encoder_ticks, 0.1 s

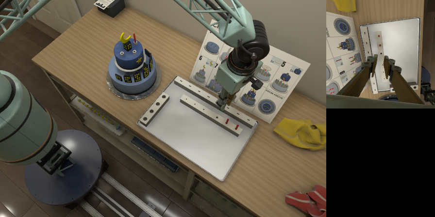R joints 54 50 86 1 46 51, 545 -711 170, -1 3 -100, -96 27 1, 24. Torso joints 220. Base. Camera 18 -824 1044, 37 30 -88, 58 -81 -3
2665,2614,3025,2057,2569,2627,24,220,0,0,2048

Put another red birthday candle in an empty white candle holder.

2674,2645,3010,2049,2536,2576,24,220,0,0,2048
